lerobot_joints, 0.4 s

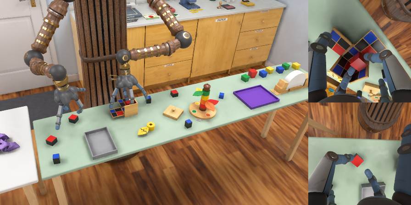R joints 77 39 -81 108 52 -115 -25, 535 -377 83, -15 14 -98, 68 73 0, 56, tips 0 -38 179, 146 0 158, 0 38 179, -146 0 157. L joints 26 58 -104 112 39 -91 90, 550 -40 55, 27 1 -96, -96 0 -27, 45, tips 0 31 178, 116 0 177, 0 -33 178, -116 0 177. Torso joints 422. Base. Camera 1811 -499 1080, -71 35 -61, 42 91 4
{"right_j1.pos": 77.1, "right_j2.pos": 38.6, "right_j3.pos": -80.9, "right_j4.pos": 107.8, "right_j5.pos": 52.1, "right_j6.pos": -114.8, "right_j7.pos": -25.4, "right_grip.pos": 28, "right_thumb_x.pos": 0.0, "right_thumb_y.pos": -37.6, "right_thumb_z.pos": 179.1, "right_index_x.pos": 146.0, "right_index_y.pos": 0.0, "right_index_z.pos": 157.6, "right_middle_x.pos": 0.0, "right_middle_y.pos": 37.6, "right_middle_z.pos": 178.8, "right_ring_x.pos": -146.0, "right_ring_y.pos": 0.0, "right_ring_z.pos": 157.4, "left_j1.pos": 26.2, "left_j2.pos": 57.8, "left_j3.pos": -104.4, "left_j4.pos": 111.5, "left_j5.pos": 39.3, "left_j6.pos": -90.6, "left_j7.pos": 89.5, "left_grip.pos": 23, "left_thumb_x.pos": 0.0, "left_thumb_y.pos": 31.4, "left_thumb_z.pos": 177.7, "left_index_x.pos": 115.7, "left_index_y.pos": 0.0, "left_index_z.pos": 177.1, "left_middle_x.pos": 0.0, "left_middle_y.pos": -32.9, "left_middle_z.pos": 178.3, "left_ring_x.pos": -115.9, "left_ring_y.pos": 0.0, "left_ring_z.pos": 176.9, "t1.pos": 421.7, "forward.pos": 0.0, "left.pos": 0.0, "turn_left.pos": 0.0}

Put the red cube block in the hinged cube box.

{"right_j1.pos": 77.1, "right_j2.pos": 38.6, "right_j3.pos": -80.9, "right_j4.pos": 107.8, "right_j5.pos": 52.1, "right_j6.pos": -114.8, "right_j7.pos": -25.4, "right_grip.pos": 29, "right_thumb_x.pos": 0.0, "right_thumb_y.pos": -37.6, "right_thumb_z.pos": 179.1, "right_index_x.pos": 146.5, "right_index_y.pos": 0.0, "right_index_z.pos": 157.2, "right_middle_x.pos": 0.0, "right_middle_y.pos": 37.7, "right_middle_z.pos": 179.3, "right_ring_x.pos": -145.5, "right_ring_y.pos": 0.0, "right_ring_z.pos": 157.6, "left_j1.pos": 26.2, "left_j2.pos": 58.0, "left_j3.pos": -104.0, "left_j4.pos": 112.0, "left_j5.pos": 39.6, "left_j6.pos": -91.1, "left_j7.pos": 89.5, "left_grip.pos": 23, "left_thumb_x.pos": 0.0, "left_thumb_y.pos": 31.5, "left_thumb_z.pos": 177.6, "left_index_x.pos": 116.2, "left_index_y.pos": 0.0, "left_index_z.pos": 176.4, "left_middle_x.pos": 0.0, "left_middle_y.pos": -32.8, "left_middle_z.pos": 177.7, "left_ring_x.pos": -115.5, "left_ring_y.pos": 0.0, "left_ring_z.pos": 177.0, "t1.pos": 421.7, "forward.pos": 0.1, "left.pos": 0.0, "turn_left.pos": 0.0}
